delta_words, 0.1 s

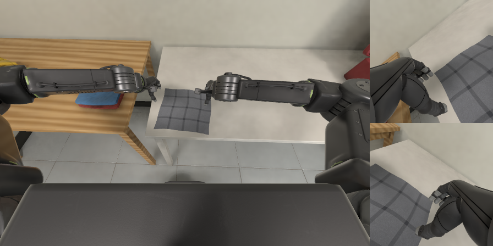R 95 438 383, -16 98 9, 14 -7 99, 57, tips 13 5 105, 18 72 105, 3 77 105, -10 76 102, -23 80 90. L -126 438 403, 17 98 4, -14 7 -99, 60, tips 13 -5 104, 18 -77 105, 3 -78 105, -10 -79 102, -23 -70 91. Base. Head 0 60. Camera 1305, 0 87 50, 100 0 0

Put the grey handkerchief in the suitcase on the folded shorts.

R right 8 down 18 near 1 tipnear 1 close 9t500505500i500495500m500495500r500495500l500491502 L right 12 down 18 away 3 tipnear 1 close 13t500495500i500509500m500510500r500510500l500500500 E500500
